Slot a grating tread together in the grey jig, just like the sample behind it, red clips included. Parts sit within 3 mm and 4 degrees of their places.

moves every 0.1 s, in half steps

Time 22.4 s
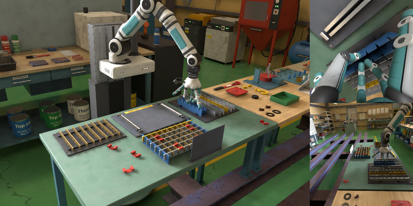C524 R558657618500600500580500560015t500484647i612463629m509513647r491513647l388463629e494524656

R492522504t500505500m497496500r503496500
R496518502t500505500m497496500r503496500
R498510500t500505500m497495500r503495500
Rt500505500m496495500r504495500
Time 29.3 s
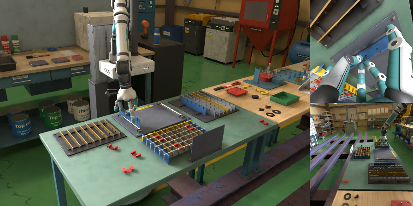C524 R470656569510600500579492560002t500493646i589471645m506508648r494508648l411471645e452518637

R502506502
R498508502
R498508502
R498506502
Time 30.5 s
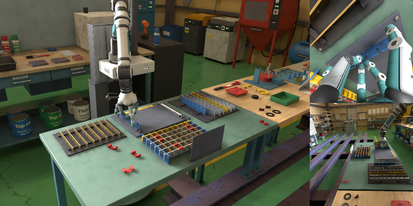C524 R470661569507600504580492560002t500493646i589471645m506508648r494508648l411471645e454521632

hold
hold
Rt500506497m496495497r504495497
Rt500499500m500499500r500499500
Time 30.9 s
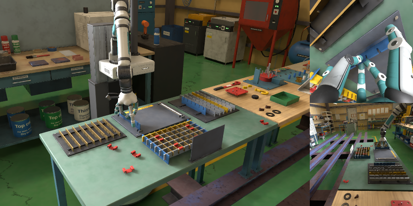C524 R470661569507600504580492560003t500493646i589471645m506508648r494508648l411471645e454521632

Rm501500500r500500499
Rt500499499m500500499r500500499
Rm500501499r500501499
Rt500499500r499501500
Rt500495500i502500499m502504500r497504500l498500499
Rt500492500i511496494m503504499r497504499l489496494
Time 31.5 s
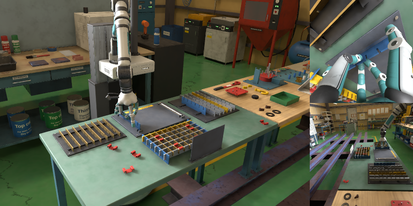C524 R470661569507600504580492560008t500489646i590471645m508510648r492510648l410471645e454521632

Rt500494500i516495491m502503499r498503499l484495491
Rt500498500i513496492l487496492
R500490500i512496491l488496491
R498474500i509497493r501500500l491497493
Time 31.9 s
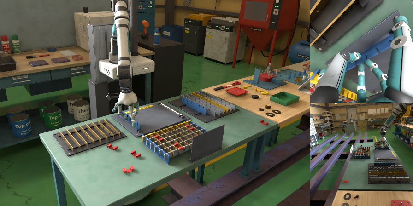C524 R470661569507600504580492560016t500484646i604466636m510513647r490513647l396466636e454521633

R504464506i507498494l493498494
R519462513
R541468526
R568474541500500502500i503499497l497499497
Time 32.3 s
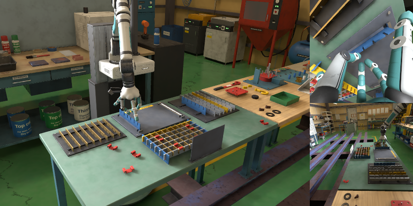C524 R475653572507600504580492560016t500484646i610464632m510513647r491513647l390464632e455517638

R584480551498500502500
R590486555498500502500
R590490555
R590492555500500502500
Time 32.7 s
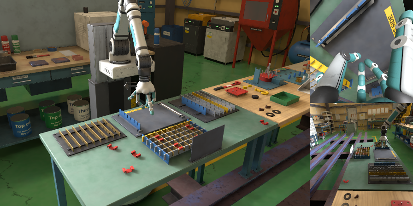C524 R495650583505600503580494560016t500484646i612464630m510513647r491513647l388464630e462514646

R590492555
R590494555500500500500
R590496555498500500500
R590498555
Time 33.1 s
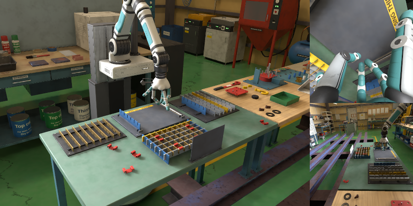C524 R512649594503600502580496560016t500484646i612464630m510513647r491513647l388464630e470514651

R590500555500500500500
R588500553
R588500553500500500500
R588502553500500502500
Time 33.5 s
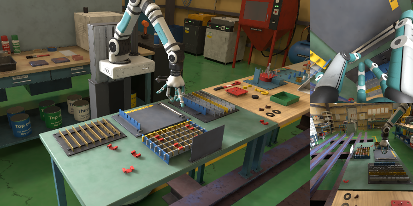C524 R535649607502600501580498560016t500484646i612464630m510513647r491513647l388464630e479516655

R590504555
R590506555500498500500
R584508551498500500500
R578514547498500500500
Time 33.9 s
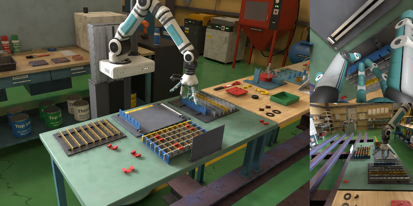C524 R555651619500600500580500560016t500484646i612464630m510513647r491513647l388464630e490521658

R559516538
R531516521
R508510506
R500504500
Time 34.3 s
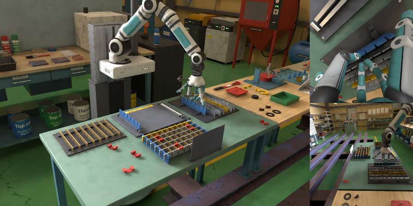C524 R564655624500600500580500560016t500484646i612464630m510513647r491513647l388464630e496525659

R498502500
hold
R496500500
hold
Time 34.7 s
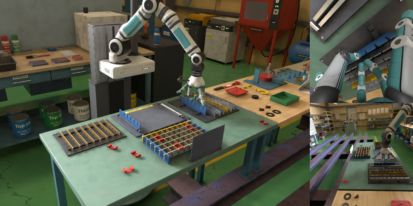C524 R564656624500600500580500560016t500484646i612464630m510513647r491513647l388464630e496525659

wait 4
R496498500
hold
hold
hold
R496508500
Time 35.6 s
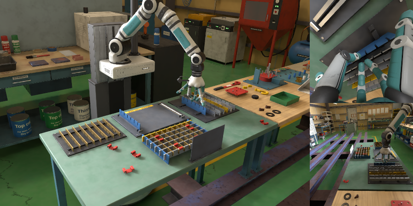C524 R564656624500600500580500560016t500484646i612464630m510513647r491513647l388464630e496525659

R494518502t500501501i501500499m498498500r501498500l499500499
R496524502t500504501m497495500r503495500
R498522500t500504500
R498512500t500506499i502499498m496495499r504495499l498499498
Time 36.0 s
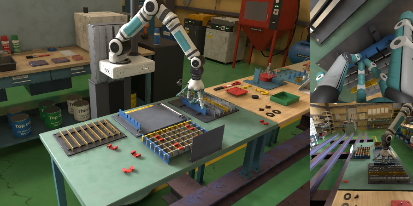C524 R564661624500600500580500560008t500488647i611464631m508509647r493509647l389464631e498527658

R496502500t500506499m496495499r504494500
Rt500505500m495495501r505494501
Rt500501499m496496500r504496500
Rt500505496i499500500m495495495r505495494l501500500
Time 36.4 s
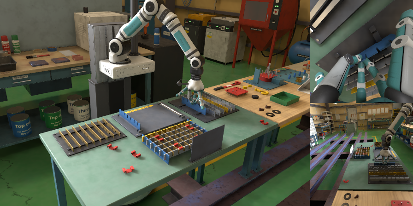C524 R564661624500600500580500560004t500490647i612464630m507507650r494507650l388464630e498527657

Rt500509493i496501504m493492491r507492490l504501504
Rt500511493i493502506m493492491r508492491l507502506
Rt500511494i493502505m492491493r508491493l507502505
Ri494502505l506502505
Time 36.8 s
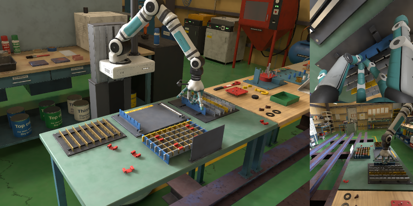C524 R564661624500600500580500560002t500492646i604466637m506507647r494507647l396466637e498527657

Rt500510495i494502504l506502505
R498490500i494502504l506502504
R498482500i496502503l503501502
R498476500i495502503l502501501
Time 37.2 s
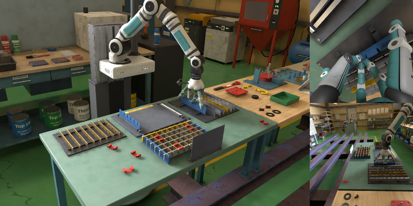C524 R564660624500600500580500560002t500492646i598468641m506507647r494507648l402468641e498527658

R496472500l503501501
R496474500i498501501l503501502
R498482500t500510494i498501501l504502502
R498490500i498501501l504502502
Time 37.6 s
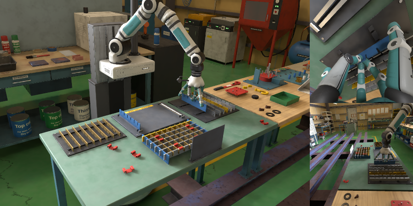C524 R564655624500600500580500560002t500492646i594470643m506507647r494507648l406469643e496525659

hold
Ri497501501m492491493l503501501
Rl503501501
hold
R494490500i498500501
R486482497
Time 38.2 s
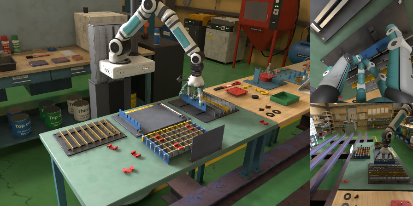C524 R563654624500600500580500560002t500492646i590471645m506507647r494507648l411471645e495524659

R464474489
R439470482498500498500
R419474477
R407484474498500498500
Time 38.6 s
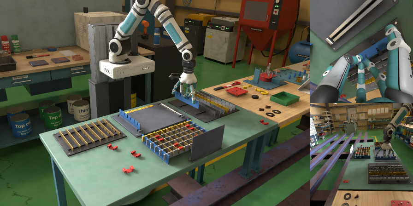C524 R549650619502600499580499560002t500492646i589471645m506507647r494507648l411471645e486518660

R403496472496500498500
R407506472496500498500
R421516477498500498500
R441520482
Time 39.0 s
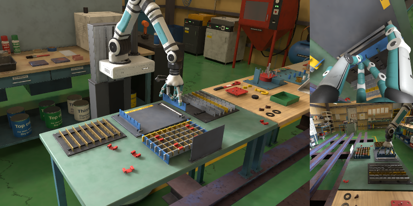C524 R532652614504600497580499560002t500492646i589471645m506507647r494507648l411471645e477514659

R468516491498500500500
R486508497
R494504500
R496502500
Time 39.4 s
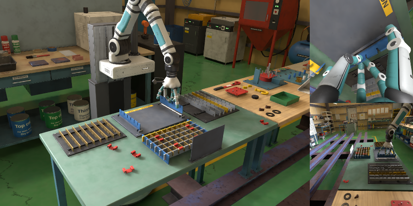C524 R528655613504600496580499560002t500492646i589471645m506507647r494507648l411471645e476514658

R498500500
hold
hold
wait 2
R498498500500498498500
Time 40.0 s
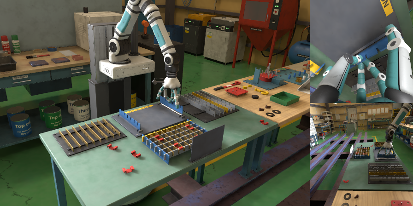C524 R528655613503600496580500560002t500492646i589471645m506507647r494507648l411471645e477514657

R498498498502498496500
hold
R496496500
hold
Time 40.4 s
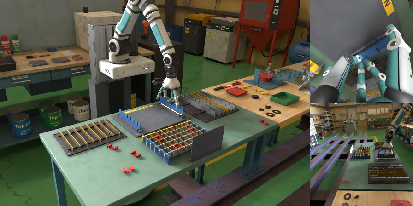C524 R528655613505600497579498561002t500492646i589471645m506507647r494507648l411471645e476514657

hold
hold
R498498500
R498502498500500498500
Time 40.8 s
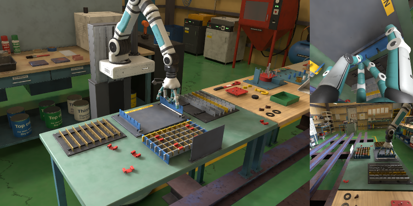C524 R528656613505600497579498561002t500492646i589471645m506507647r494507648l411471645e476514657

R498504498
R496506500
R498506500
R498506502
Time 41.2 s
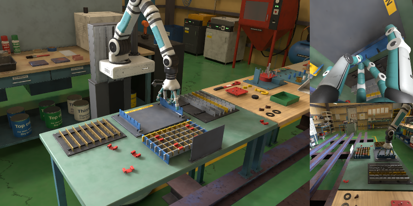C524 R529658612506600497579497561002t500492646i589471645m506507647r494507648l411471645e477515656

R496504502
R494502504
R496502502
R498504500502500502500
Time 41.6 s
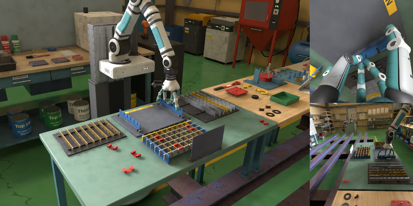C524 R528659613506600497579497561002t500492646i589471645m506507647r494507648l411471645e478515656

R498506498504500504500
R500506496506500504500
R500506496504500504500
R496496500498500498500m491492493r507492494
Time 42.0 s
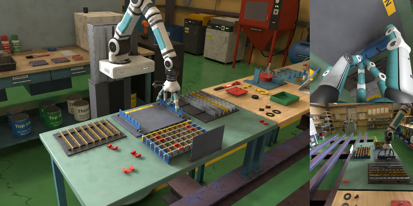C524 R528660613503600500579497561002t500492646i589471645m506507647r495507647l411471645e480517654

hold
hold
hold
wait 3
R496496502500500498500
